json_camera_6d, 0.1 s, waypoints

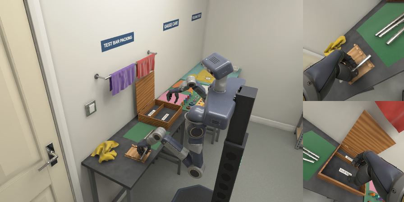R 165 -1 1689, -11 85 52, -86 -34 38, 39, tips 15 20 124, 21 74 125, 4 74 125, -13 74 122, -27 76 110. L -46 347 1432, -2 88 48, 86 26 -44, 8, tips 16 -34 124, 21 -58 126, 4 -56 125, -13 -54 122, -27 -53 109. Base. Camera 1831, 1 -88 -48
{"right": {"position": [0.165, -0.001, 1.689], "rotation": [-0.501, 0.409, -0.763, -0.859, -0.342, 0.381], "gripper": 0.039, "thumb": [0.015, 0.020, 0.124], "index": [0.021, 0.074, 0.125], "middle": [0.004, 0.074, 0.125], "ring": [-0.013, 0.074, 0.122], "little": [-0.027, 0.076, 0.110]}, "left": {"position": [-0.046, 0.347, 1.432], "rotation": [0.508, -0.403, 0.761, 0.861, 0.257, -0.439], "gripper": 0.008, "thumb": [0.016, -0.034, 0.124], "index": [0.021, -0.058, 0.126], "middle": [0.004, -0.056, 0.125], "ring": [-0.013, -0.054, 0.122], "little": [-0.027, -0.053, 0.109]}, "base": [0.000, 0.000, 0.000]}

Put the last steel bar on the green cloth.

{"right": {"position": [0.165, -0.001, 1.690], "rotation": [-0.501, 0.408, -0.763, -0.859, -0.342, 0.381], "gripper": 0.039, "thumb": [0.015, 0.020, 0.124], "index": [0.021, 0.074, 0.125], "middle": [0.004, 0.074, 0.125], "ring": [-0.013, 0.074, 0.122], "little": [-0.027, 0.076, 0.110]}, "left": {"position": [-0.042, 0.329, 1.430], "rotation": [0.506, -0.404, 0.762, 0.862, 0.251, -0.440], "gripper": 0.000, "thumb": [0.016, -0.050, 0.119], "index": [0.020, -0.049, 0.122], "middle": [0.004, -0.052, 0.123], "ring": [-0.013, -0.052, 0.121], "little": [-0.027, -0.054, 0.109]}, "base": [0.000, 0.000, 0.000]}
